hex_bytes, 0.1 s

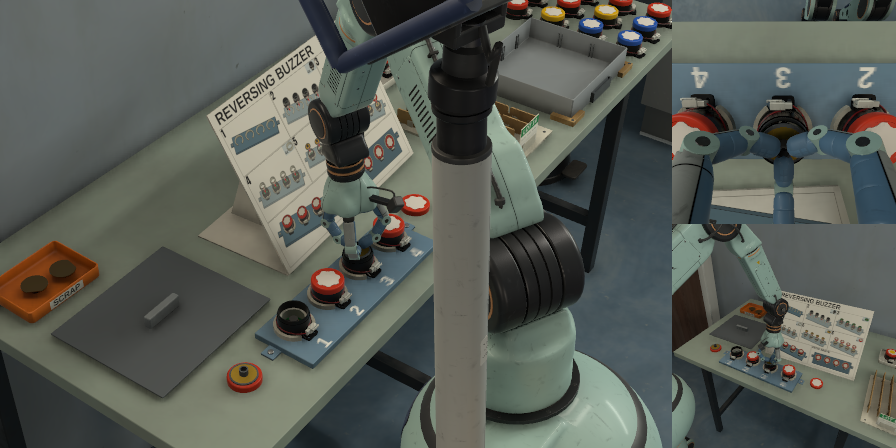R 41 1148 1365, 13 99 -8, -91 8 -41, 8, tips 0 -13 131, 11 6 132, -11 6 131. Base. Camera 1996, 0 62 78, 100 -1 0

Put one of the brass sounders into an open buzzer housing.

8027FE80E7AD783800FFF800800800800800800800800800800800800
